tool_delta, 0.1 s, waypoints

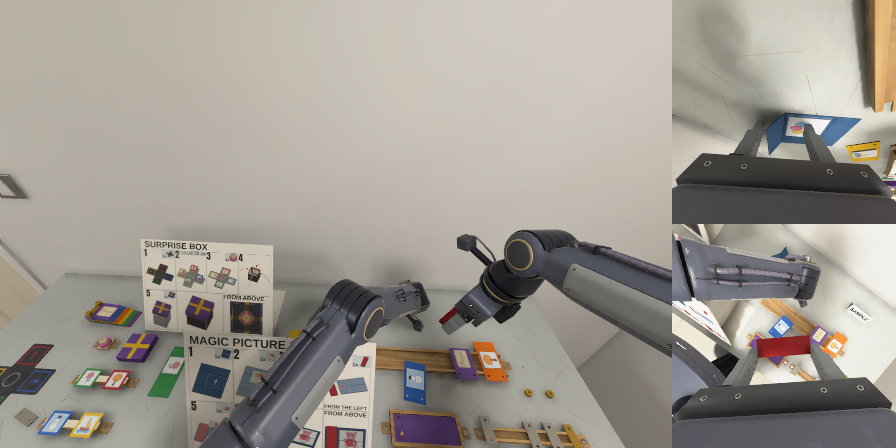R 252 483 327, -16 97 21, 80 0 60, 74. L 120 798 546, -41 85 34, -64 0 -77, 56. Base. Camera 818, 0 61 80, 100 0 0

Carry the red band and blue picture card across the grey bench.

R500502501500500500496 L500500500500502500460 B500500500
